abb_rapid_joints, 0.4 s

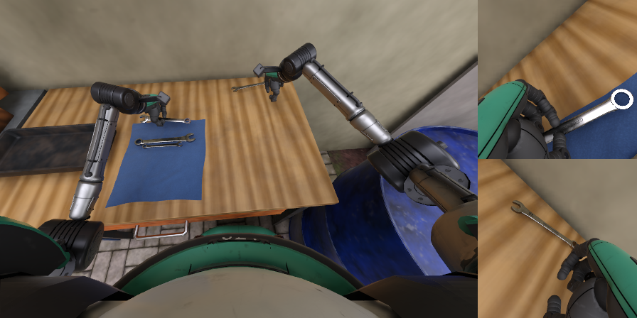R joints 57 26 -49 79 35 -66 25, 643 -122 852, 0 -1 -100, 98 21 0, 12, tips 17 28 107, 18 66 108, 6 43 74, -10 40 66, -22 39 60. L joints 18 26 -5 108 20 -79 15, 532 277 835, 0 -1 -100, -100 -4 0, 3, tips 17 -33 107, 19 -55 108, 7 -45 63, -10 -43 56, -22 -42 51. Torso joints 250. Base. Head 0 54. Camera 121 0 1284, 48 0 -88, 0 -100 0
T_ROB_R: MoveAbsJ [56.7,25.9,-48.6,78.6,34.9,-66.3,25.2], vmax, fine, tool0;
T_ROB_R: g_MoveTo 11.6;
T_ROB_R: Set_thumb [17.2,27.9,106.8];
T_ROB_R: Set_index [17.5,65.7,108.3];
T_ROB_R: Set_middle [6.5,43.3,73.9];
T_ROB_R: Set_ring [-10.2,40.3,66.0];
T_ROB_R: Set_little [-21.6,38.8,59.7];
T_ROB_L: MoveAbsJ [17.9,26.1,-5.1,108.1,20.3,-79.1,14.7], vmax, fine, tool0;
T_ROB_L: g_MoveTo 2.7;
T_ROB_L: Set_thumb [17.2,-32.5,107.5];
T_ROB_L: Set_index [18.7,-55.2,107.7];
T_ROB_L: Set_middle [6.5,-45.2,62.6];
T_ROB_L: Set_ring [-10.1,-42.8,56.0];
T_ROB_L: Set_little [-22.2,-42.0,50.8];
Set_torso [249.9];
Set_base [0.0,0.0,0.0];
Set_head [0.0,54.5];

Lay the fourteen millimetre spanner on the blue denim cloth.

T_ROB_R: g_MoveTo 11.5;
T_ROB_R: Set_thumb [17.2,27.7,106.8];
T_ROB_R: Set_index [17.5,65.7,108.2];
T_ROB_R: Set_middle [6.5,43.2,73.4];
T_ROB_R: Set_ring [-10.3,39.9,65.7];
T_ROB_R: Set_little [-20.9,39.0,59.2];
T_ROB_L: MoveAbsJ [9.1,26.9,-2.6,117.8,18.8,-80.5,17.9], vmax, fine, tool0;
T_ROB_L: g_MoveTo 0.0;
T_ROB_L: Set_thumb [16.9,-36.1,103.7];
T_ROB_L: Set_index [19.2,-51.6,106.4];
T_ROB_L: Set_middle [6.5,-45.2,62.3];
T_ROB_L: Set_ring [-10.2,-43.1,56.3];
T_ROB_L: Set_little [-22.0,-42.0,50.6];
Set_base [0.1,0.2,0.0];
